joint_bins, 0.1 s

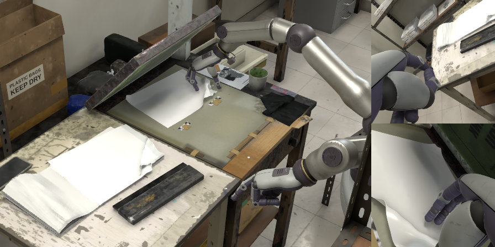R joints 39 45 54 12 40 -48, 539 -662 24, -1 1 -100, 100 -8 -1, 70, tips 9 -15 134, 24 68 137, 5 74 138, -14 74 134. L joints -14 0 125 -53 20 29, 479 229 256, 17 8 -98, -93 35 -13, 0, tips 36 -86 104, 29 -124 133, 5 -28 83, -11 -25 77. Camera 771 1292 1321, -7 -80 -60, -100 6 4

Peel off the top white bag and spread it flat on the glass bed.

125 125 135 121 117 143 166 128 130 128 128 129 128 128 128 128 128 128 128 128 128 128 128 128 128 0 128 128 128 128 128 128 128 128 128 128 128 128
